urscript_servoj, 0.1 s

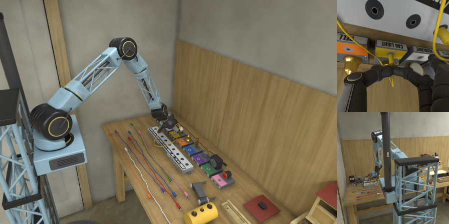R joints -25 55 -13 106 -32 -23 -49, 828 229 73, 58 25 -77, -28 95 9, 0, tips 0 -10 159, 30 94 176, 0 7 162, -30 94 177. Torso joints 664. Base. Camera 112 -981 973, 42 77 -47, 89 -46 5
servoj([-0.4408, 0.9532, -0.2311, 1.8511, -0.5514, -0.4032, -0.8630])
rq_move(255)
set_thumb([0.000, -0.010, 0.159])
set_index([0.030, 0.094, 0.176])
set_middle([0.000, 0.007, 0.162])
set_ring([-0.030, 0.094, 0.177])
set_torso([0.664])
set_base([0.000, 0.000, 0.0000])

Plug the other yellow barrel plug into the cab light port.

servoj([-0.3146, 0.9337, -0.0754, 1.7857, -0.7604, -0.1974, -0.7485])
set_thumb([0.000, 0.014, 0.139])
set_middle([0.000, -0.031, 0.127])
